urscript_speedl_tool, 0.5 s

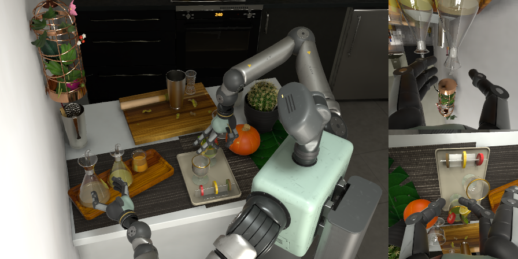R 123 1216 1292, -3 100 -2, -95 -3 -30, 24, tips 0 -24 145, 23 100 132, 0 18 146, -23 99 132. L -289 1232 1076, -57 5 82, -82 0 -57, 63, tips 0 41 145, 23 -40 146, 0 -39 146, -23 -39 146. Base. Camera 1403, 1 66 75, 100 -2 0

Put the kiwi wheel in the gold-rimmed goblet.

speedl(in_tool([0.136, -0.017, 0.064, 0.05, 0.32, 0.11]), a=5) # right
rq_move(208) # right
set_thumb([0.000, 0.000, 0.000]) # right
set_index([0.000, -0.005, 0.005]) # right
set_middle([0.000, 0.006, 0.001]) # right
set_ring([0.000, 0.001, 0.002]) # right
speedl(in_tool([0.000, 0.000, 0.000, 0.00, 0.00, 0.00]), a=5) # left
rq_move(128) # left
set_thumb([0.000, 0.000, 0.000]) # left
set_index([0.000, 0.000, 0.000]) # left
set_middle([0.000, 0.000, 0.000]) # left
set_ring([0.000, 0.000, 0.000]) # left
set_base([0.000, 0.000, 0.000])
